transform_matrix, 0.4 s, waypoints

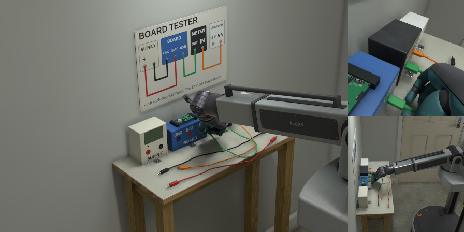R 732 -76 33, 37 7 -92, -6 -99 -10, 0, tips 15 35 103, 19 61 104, 7 34 83, -8 30 76, -18 31 67. Base. Camera -550 1185 1041, 67 -58 -46, -67 -74 -4
matrix: 0.925 -0.061 0.375 0.732 -0.093 -0.993 0.067 -0.076 0.368 -0.097 -0.925 0.033; gripper: 0.000; thumb: 0.015 0.035 0.103; index: 0.019 0.061 0.104; middle: 0.007 0.034 0.083; ring: -0.008 0.030 0.076; little: -0.018 0.031 0.067
base: 0.000 0.000 0.000

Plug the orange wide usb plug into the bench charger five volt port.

matrix: 0.926 -0.059 0.372 0.729 -0.091 -0.994 0.068 -0.075 0.365 -0.097 -0.926 0.032; gripper: 0.003; thumb: 0.018 0.031 0.104; index: 0.018 0.064 0.105; middle: 0.007 0.035 0.086; ring: -0.008 0.032 0.078; little: -0.018 0.033 0.071
